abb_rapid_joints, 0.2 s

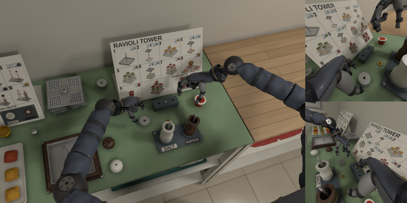R joints 86 44 -89 79 119 -54 -6, 601 -131 153, -30 35 -89, 77 64 -1, 64, tips 15 7 124, 24 86 125, 7 86 125, -10 40 66, -21 40 60. L joints 77 31 -89 66 115 -46 -9, 633 74 59, -29 -36 -89, -79 61 1, 39, tips 15 -10 125, 15 -83 125, 6 -43 75, -10 -40 66, -21 -39 59. Torso joints 708. Base. Camera 158 266 1015, 46 -24 -85, -35 -93 7
T_ROB_R: MoveAbsJ [86.1,43.5,-88.9,78.6,118.5,-53.9,-6.5], vmax, fine, tool0;
T_ROB_R: g_MoveTo 64.2;
T_ROB_R: Set_thumb [15.3,7.0,124.2];
T_ROB_R: Set_index [23.5,86.1,125.2];
T_ROB_R: Set_middle [6.6,86.4,125.3];
T_ROB_R: Set_ring [-9.8,40.1,66.2];
T_ROB_R: Set_little [-21.1,39.5,59.6];
T_ROB_L: MoveAbsJ [76.9,31.3,-89.1,66.3,114.8,-45.9,-8.8], vmax, fine, tool0;
T_ROB_L: g_MoveTo 38.6;
T_ROB_L: Set_thumb [15.1,-9.8,124.8];
T_ROB_L: Set_index [15.3,-83.5,125.4];
T_ROB_L: Set_middle [5.8,-43.5,74.6];
T_ROB_L: Set_ring [-10.0,-40.2,66.2];
T_ROB_L: Set_little [-21.0,-38.8,59.4];
Set_torso [708.1];
Set_base [0.0,0.0,0.0];

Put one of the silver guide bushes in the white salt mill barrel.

T_ROB_R: MoveAbsJ [86.2,43.4,-88.9,78.5,118.5,-54.0,-6.6], vmax, fine, tool0;
T_ROB_R: g_MoveTo 64.3;
T_ROB_R: Set_index [23.5,86.2,125.2];
T_ROB_R: Set_middle [6.6,86.4,125.4];
T_ROB_R: Set_ring [-9.9,40.1,65.9];
T_ROB_R: Set_little [-21.7,39.5,58.9];
T_ROB_L: MoveAbsJ [76.6,31.3,-89.4,66.8,114.3,-45.2,-8.4], vmax, fine, tool0;
T_ROB_L: g_MoveTo 38.9;
T_ROB_L: Set_thumb [15.3,-9.1,124.7];
T_ROB_L: Set_index [15.2,-83.1,125.5];
T_ROB_L: Set_middle [6.3,-43.5,74.6];
T_ROB_L: Set_ring [-10.1,-40.2,66.4];
T_ROB_L: Set_little [-21.3,-39.2,59.1];
